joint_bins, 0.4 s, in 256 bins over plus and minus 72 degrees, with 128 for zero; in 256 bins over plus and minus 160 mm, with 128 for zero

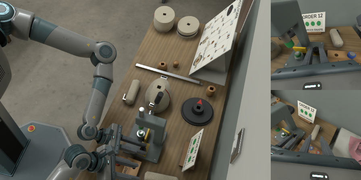R joints 52 36 -54 113 35 -77 -137, 715 -143 931, 67 23 -71, 31 -95 -1, 40. L joints 68 11 -106 96 5 -90 -71, 716 0 823, 87 12 -47, 14 -99 0, 24. Torso joints 703. Camera 801 -493 1990, -13 56 -82, 97 24 0

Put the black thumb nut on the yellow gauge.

128 128 128 128 128 128 128 79 134 144 120 138 118 164 120 0 128
